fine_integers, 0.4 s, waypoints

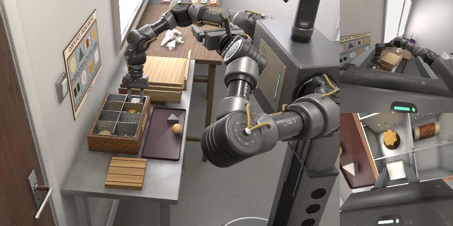R 549 -439 83, 6 25 -97, 96 -27 -1, 43. L 322 -52 596, 9 -99 -7, -100 -9 -2, 110. Base. Camera 633 1022 1068, -13 -80 -58, -99 16 1
54919,-43910,8263,-23604,-17877,-3026,4321,32207,-5189,59556,13243,-12261,12522,11000,0,0,0

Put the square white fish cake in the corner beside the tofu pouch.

55116,-43941,5063,-23619,-17888,-3071,4293,32174,-5240,59522,13238,-12262,12524,11000,-26,0,-3
